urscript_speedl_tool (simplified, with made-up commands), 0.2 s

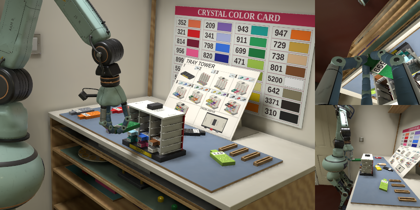R -120 410 1189, 8 99 7, 56 -10 82, 14, tips 0 -9 142, 17 5 145, -17 5 145. Base. Camera 527, 1 26 97, 100 -5 0

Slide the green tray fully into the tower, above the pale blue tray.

speedl(in_tool([0.171, 0.061, 0.029, -0.05, 0.00, 0.47]), a=5)
rq_move(255)
set_thumb([0.000, 0.000, 0.000])
set_index([0.000, 0.000, 0.000])
set_middle([0.000, 0.000, 0.000])
set_base([0.000, 0.000, 0.00])
